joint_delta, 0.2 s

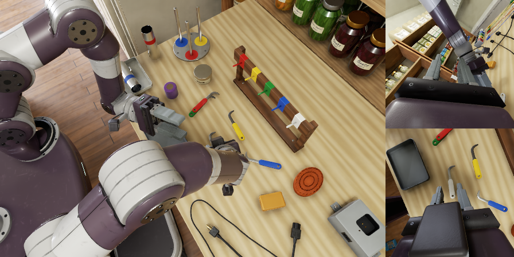R joints -12 59 -7 101 -112 -35 46, 508 25 94, 7 55 -83, 100 -9 3, 35. L joints 7 36 34 123 -63 -106 97, 421 44 272, 60 -78 18, -15 -33 -93, 40. Torso joints 779. Camera 398 -247 831, 8 44 -89, 92 -38 -10

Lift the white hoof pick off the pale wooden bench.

R491544510465539501487500 L500500500500499500500500
